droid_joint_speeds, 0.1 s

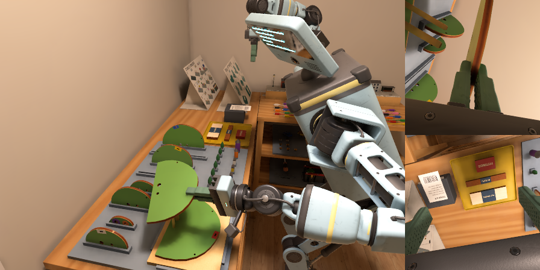R joints 26 142 42 105 149 -98 42, 352 -251 395, 0 0 -100, 0 100 0, 110. L joints 133 117 -110 132 37 -10 -32, 458 470 166, 97 -16 -19, 22 23 95, 7. Torso joints 354. Base. Camera 288 1016 635, 21 -86 -46, -97 -23 -2

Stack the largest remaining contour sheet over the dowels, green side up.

[0.00, 0.00, 0.00, 0.00, 0.00, 0.00, 0.00, 0.00, -0.33, 0.20, -0.16, -0.34, -0.36, 1.17, -0.37, 1.00, 0.000, 0.000, 0.000, 0.00]
